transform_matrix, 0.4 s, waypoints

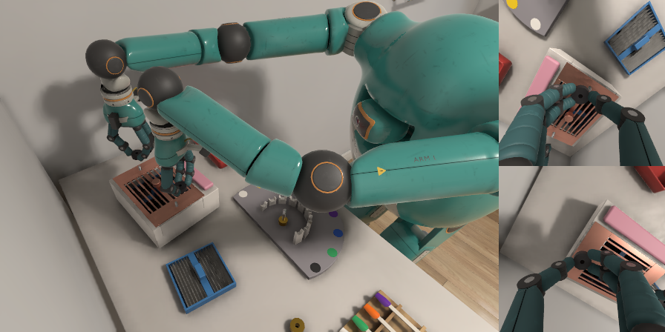R 662 -201 130, 0 0 -100, -88 48 0, 17, tips 0 -19 145, 12 16 147, -12 15 146. L 579 -57 134, 0 -1 -100, 54 84 -1, 17, tips 0 17 145, 12 -17 147, -12 -16 146. Base. Camera 589 418 629, -24 -68 -69, -95 32 2
right matrix: -0.481 -0.876 -0.003 0.662 -0.876 0.481 -0.001 -0.201 0.003 0.002 -1.000 0.130; gripper: 0.017; thumb: 0.000 -0.019 0.145; index: 0.012 0.016 0.147; middle: -0.012 0.015 0.146
left matrix: -0.839 0.545 0.002 0.579 0.545 0.839 -0.010 -0.057 -0.007 -0.007 -1.000 0.134; gripper: 0.017; thumb: 0.000 0.017 0.145; index: 0.012 -0.017 0.147; middle: -0.012 -0.016 0.146
base: 0.000 0.000 0.000

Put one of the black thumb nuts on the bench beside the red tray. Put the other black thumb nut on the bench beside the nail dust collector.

right matrix: -0.886 -0.464 -0.002 0.657 -0.464 0.886 0.000 -0.228 0.002 0.001 -1.000 0.131; gripper: 0.002; thumb: 0.000 -0.007 0.141; index: 0.012 0.007 0.144; middle: -0.012 0.007 0.143
left matrix: -0.243 0.970 -0.001 0.531 0.970 0.243 -0.008 -0.091 -0.008 -0.003 -1.000 0.134; gripper: 0.002; thumb: 0.000 0.003 0.140; index: 0.012 -0.005 0.142; middle: -0.012 -0.005 0.142
